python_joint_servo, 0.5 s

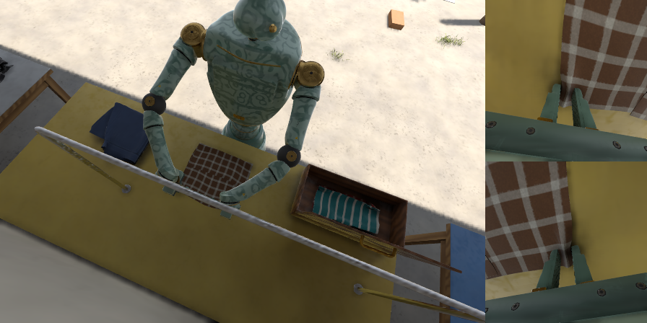R joints 76 16 -95 54 106 -84 -26, 564 -148 13, -3 1 -100, 100 1 -3, 20. L joints 71 12 -83 51 98 -92 -23, 567 127 13, -3 1 -100, -100 0 3, 19. Torso joints 352. Base. Camera 764 196 1073, -39 -9 -92, -36 93 6
right.servo_j([1.331, 0.287, -1.664, 0.950, 1.851, -1.473, -0.453])
right.gripper.move(0.020)
left.servo_j([1.238, 0.214, -1.442, 0.883, 1.707, -1.612, -0.409])
left.gripper.move(0.019)
torso.move(0.352)
base.move(0.000, 0.000, 0.000)

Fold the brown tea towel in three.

right.servo_j([1.328, 0.310, -1.670, 0.997, 1.844, -1.469, -0.420])
right.gripper.move(0.010)
left.servo_j([1.230, 0.233, -1.447, 0.926, 1.706, -1.616, -0.381])
left.gripper.move(0.010)
